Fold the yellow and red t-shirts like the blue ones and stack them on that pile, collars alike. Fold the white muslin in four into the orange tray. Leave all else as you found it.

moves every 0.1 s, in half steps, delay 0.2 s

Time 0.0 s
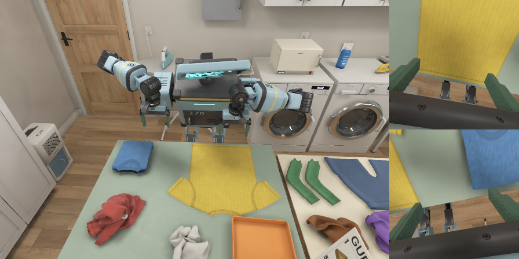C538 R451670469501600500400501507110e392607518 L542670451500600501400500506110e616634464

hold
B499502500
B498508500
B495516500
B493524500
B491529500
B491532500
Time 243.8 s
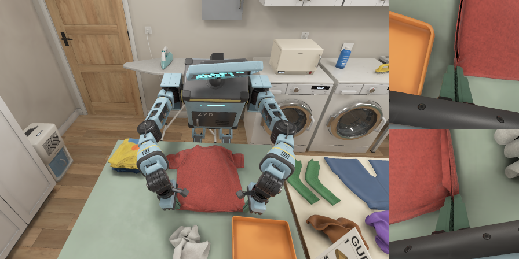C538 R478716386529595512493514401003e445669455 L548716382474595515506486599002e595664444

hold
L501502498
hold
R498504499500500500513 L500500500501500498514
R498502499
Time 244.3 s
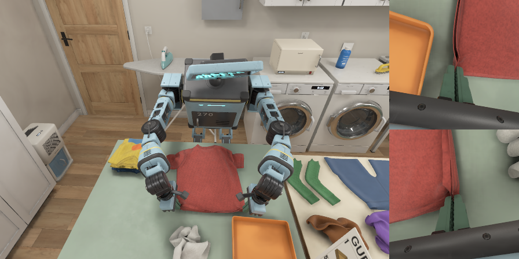C538 R478716387528595515493517402003e449668454 L548717382474595518507484598002e592664444

R499500494 L498498496500500500500
R498498486492502501500 L498498486492500501500
R499492482483500502507 L499494482486500502507
R497476488483500502500 L501476488483500502500
R500460497484500501507 L500458497483500502507
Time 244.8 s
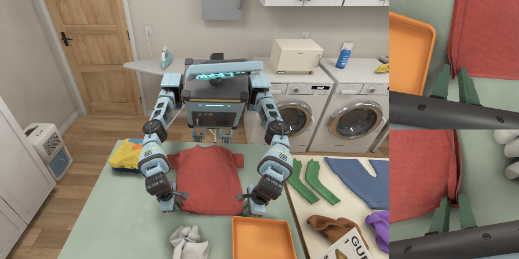C538 R478716385528595513493515401016e449668454 L548716380474595516507485599016e591664443

R500450503484500501500 L500450503486500502500
R500454503487500500500 L499456504489500501500e536472505
R500474500e481484505 L499474502
R500492500e493490502 L502492501497500500500
L500502500
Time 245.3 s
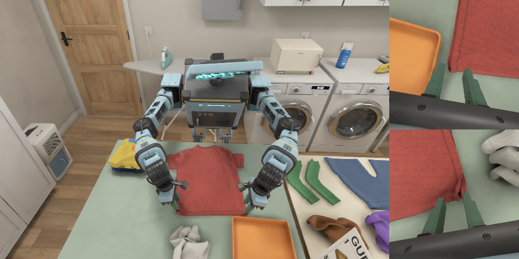C538 R478707384527596499493501400030e438666457 L548707380473596503507499600030e602658444

R500500500500500500500
hold
L500500500
R503500500500502500500 L502500504501498498500
R512498501500512500500 L510496520501486498500
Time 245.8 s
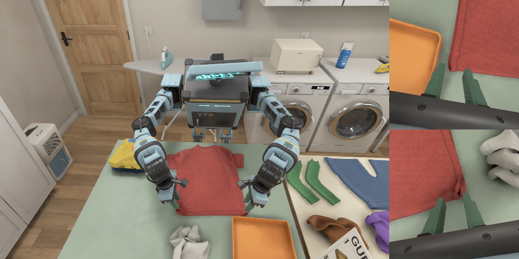C538 R478706384527596498493500400030e437665457 L548706380473596501507501600030e604658445

R522494502500522500500 L519492537501474496500
R526492502500526500500 L525490547501470496500
R526492502500526500500 L522490547501470496500
R525494504500528500500 L520490546502470497500
R526494502500528500500 L520490546504472495503e545480520
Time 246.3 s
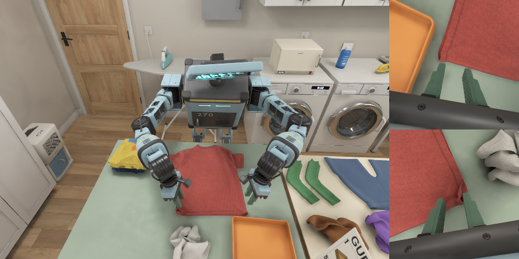C538 R483705385526596494477500403030e437665457 L552704388476597497488500599030e614656447

R526494502500526500500 L522490547504472495500
R526494502500526500500 L522490547502470494500
R525496504502526501500 L522492547502470494500
R526492502500526500500 L523490546502470497500
R526492502500526500500 L523490546502470497500
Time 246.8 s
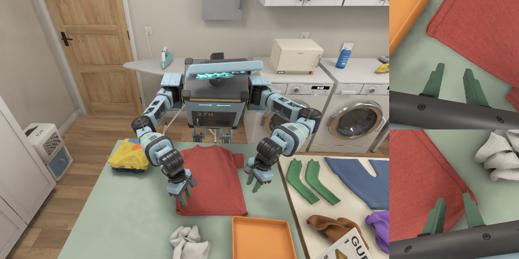C538 R489703386523596488453500412030e437664457 L557701400482598493461500592033e626652453

R526492502500526500500 L522490547502470494500
R526492502500526500500 L520490546502470494500
R526494502500526500500 L519492547504470495500e524484518
R537498501497528498500e515496494 L510498553504470498500e518486516
R546504500494530498500e516496495 L499506557506468499500
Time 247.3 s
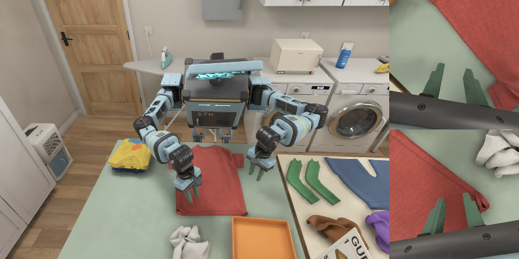C538 R496701387519597483433500426030e439664456 L563699413489599490437501578033e635650458

R550506498492530497500 L495510559507468498500
R551508496492530497500 L494510561505468496500
R551506496492530497500 L494510561504468498500
R551506499492530497500 L495510559506468499500
R550506498492530497500 L496510560507466498500e500490503
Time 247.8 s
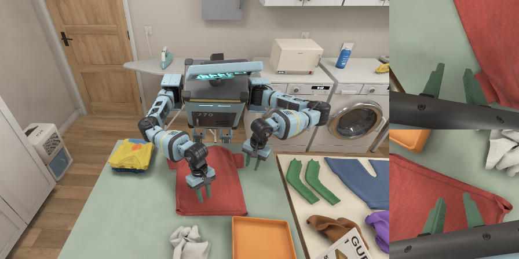C538 R508702386515595472415498447030e445663455 L563701428494600492417500556033e638648461

R548506497492530497500 L494508561507466498500
R550506498492530497500 L494508561506468499500
R550506498492530497500e544496496 L494510561506468499500
R551508499492530497500e548496497 L495510559507468498500
R550506498491530495500e550498498 L495510559507468498500
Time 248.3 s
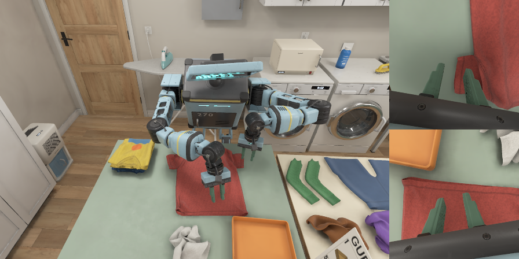C538 R522704386509592463404498473030e455664453 L561703445498600496404499528033e639646461

R550508498492530497500 L494510561504468498500
R550510498492528497500 L493514558504470498500
R551524496 L489528540504482498500
R550538494 L483542522503494500500
R549544492500500500500 L479548514
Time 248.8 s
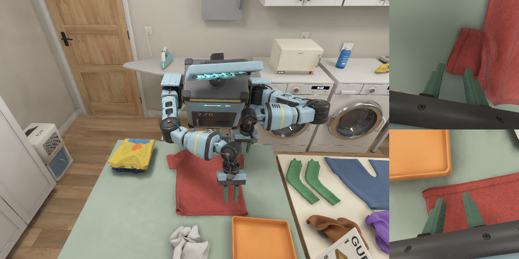C538 R535707385500589455400500499030e470664453 L559707460501600500400501501033e637645460

R545540494 L482544514e481520483
R528522499 L490526510e485508491
hold
hold
R498500499
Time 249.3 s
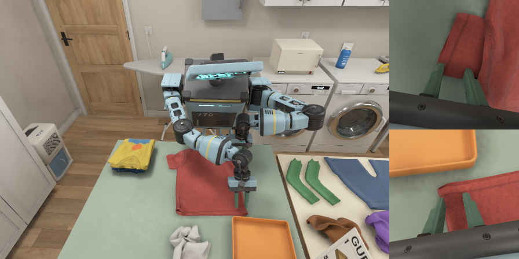C538 R546715384500589455400500500030e484668455 L555716464501600500400501500033e631650456

R500502500 L500502500500500500497
R500510500 L503508500
R500516500 L504516498
R501518498 L505518496
R503516500 L505516496500500500497
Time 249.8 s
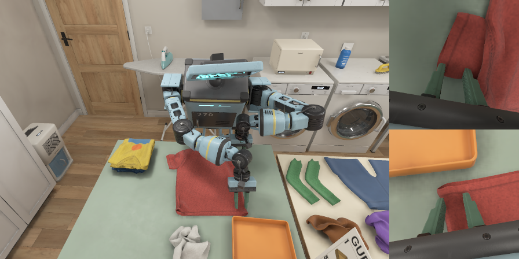C538 R546717384500589455400500500030e484669455 L556717463501600500400501500030e631650456

R502510501 L504510498
hold
R500510500
hold
R500510500503500500494 L503506500500500500495
R497510500
